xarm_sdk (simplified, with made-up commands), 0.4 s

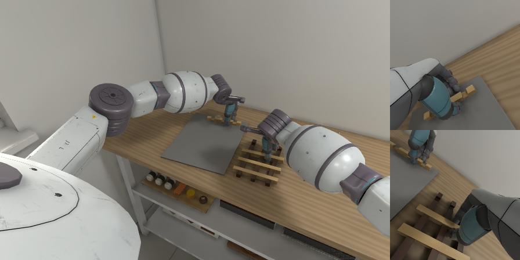R 897 -104 24, -1 0 -100, 100 -3 -1, 2, tips 22 43 153, 24 74 154, 9 56 79. L 1070 121 32, 1 2 -100, -100 -6 -1, 28, tips 21 -34 153, 34 -82 155, 9 -82 155. Base. Camera 129 -189 710, 71 37 -60, 43 -90 -6
right.set_servo_cartesian([897.5, -104.2, 24.4, -179.4, 0.1, 88.0])
right.set_gripper_position(12)
right.move_thumb(22.1, 43.1, 153.0)
right.move_index(24.2, 74.4, 154.1)
right.move_middle(8.6, 56.0, 78.5)
left.set_servo_cartesian([1070.0, 120.8, 31.7, -179.4, 1.1, -86.3])
left.set_gripper_position(199)
left.move_thumb(20.8, -34.1, 152.8)
left.move_index(33.7, -82.3, 154.7)
left.move_middle(8.7, -82.2, 154.5)
base.move(0.0, 0.0, 0.0)

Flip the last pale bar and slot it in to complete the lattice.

right.set_servo_cartesian([897.4, -104.8, 20.8, -179.0, -1.0, 88.0])
right.set_gripper_position(0)
right.move_thumb(24.0, 53.2, 150.3)
right.move_index(25.7, 64.0, 151.0)
right.move_middle(8.6, 56.1, 78.4)
left.set_servo_cartesian([1070.1, 120.5, 31.2, -179.5, 1.1, -86.3])
left.set_gripper_position(201)
left.move_thumb(21.0, -34.5, 152.8)
left.move_index(33.7, -82.5, 154.9)
left.move_middle(8.6, -82.6, 154.5)
